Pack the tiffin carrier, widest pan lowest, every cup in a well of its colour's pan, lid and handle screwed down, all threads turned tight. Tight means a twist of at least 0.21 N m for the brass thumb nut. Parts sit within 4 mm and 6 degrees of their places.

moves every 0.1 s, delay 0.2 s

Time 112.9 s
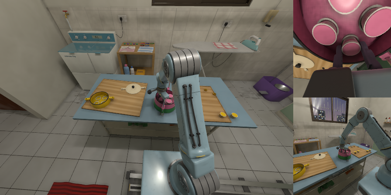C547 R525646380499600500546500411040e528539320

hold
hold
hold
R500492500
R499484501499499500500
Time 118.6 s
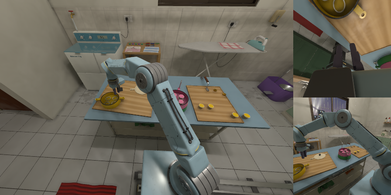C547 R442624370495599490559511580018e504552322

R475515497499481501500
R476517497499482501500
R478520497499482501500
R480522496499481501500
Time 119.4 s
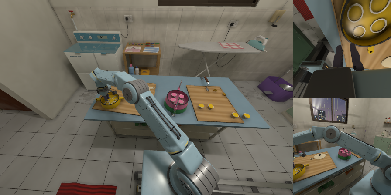C547 R423640366500599485507515599018e488574326

R498514498500493501500
R500507499
R500505499
hold
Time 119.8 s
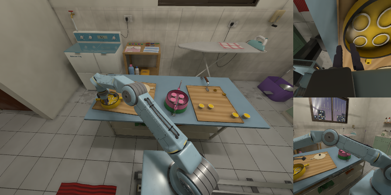C547 R421648365501599485491515598018e486579327

hold
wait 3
R501500500
hold
hold
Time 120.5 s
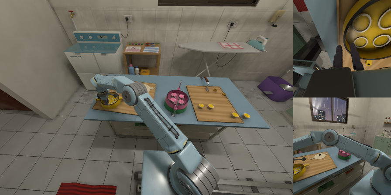C547 R421649365501599485491515598018e486579327

hold
R500506500
R501512499
R501519498
R502522498
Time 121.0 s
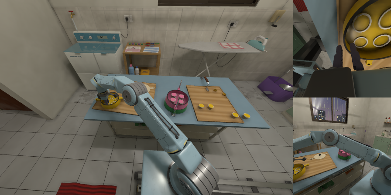C547 R421649365501599485491515598018e486579328

R501520499
R500512500
R500507499
hold
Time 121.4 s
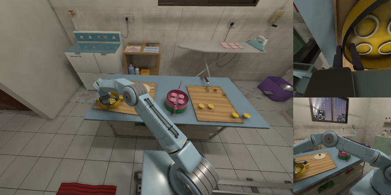C547 R422658364501599485491515598018e486582329

hold
hold
R500500500500500500482
hold
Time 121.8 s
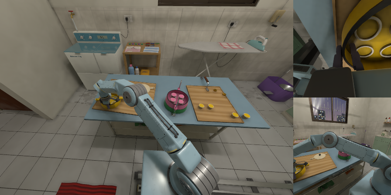C547 R422660364501599485491515598018e486582329

hold
hold
hold
hold
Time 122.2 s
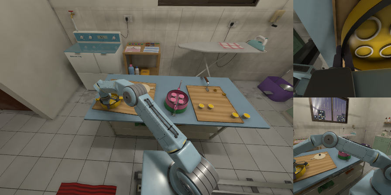C547 R422660364501599485491515598006e486582329

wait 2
R500492500
R500482500500501500500
R500466501500507500500
R502455501501514500500
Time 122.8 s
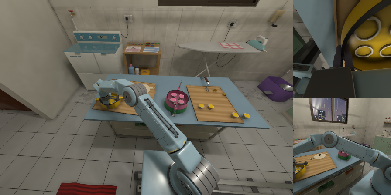C548 R422658364501599484491516598006e486582329

R505448501501517500500
R509448501500517500500
R514450503500518500500
R519452504500519500500
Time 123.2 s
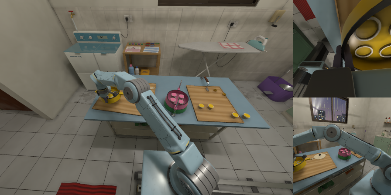C547 R424638364498599485511515598005e489572326

R527456504501518499500
R534463505500518499500
R542471506500518500500
R547480508500518500500
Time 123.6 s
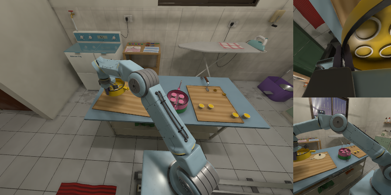C547 R433619366494599486538516591005e497558322

R549484508500518499500
R550486507501518499500
R550487507501518499500
R551487508500518499500
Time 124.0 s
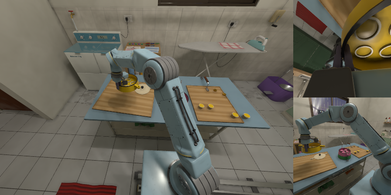C547 R453610370490599487562516577005e512544318

R550488509500518500500
R551488508500518500500
R551487508500518499500
R552487509500518499500
